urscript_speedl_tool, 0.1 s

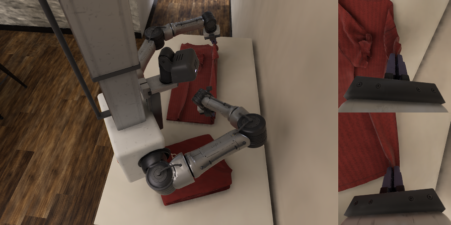R 207 1032 722, 42 90 12, 91 -41 -11, 4. L 259 936 1215, 31 93 17, 95 -30 -12, 4. Base. Camera 1905, -2 82 58, 100 3 0

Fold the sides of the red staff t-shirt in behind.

speedl(in_tool([-0.014, 0.010, 0.003, -0.04, -0.02, 0.01]), a=5) # right
rq_move(253) # right
speedl(in_tool([-0.014, 0.034, 0.009, 0.01, -0.01, 0.03]), a=5) # left
rq_move(240) # left
set_base([0.000, 0.000, 0.05])
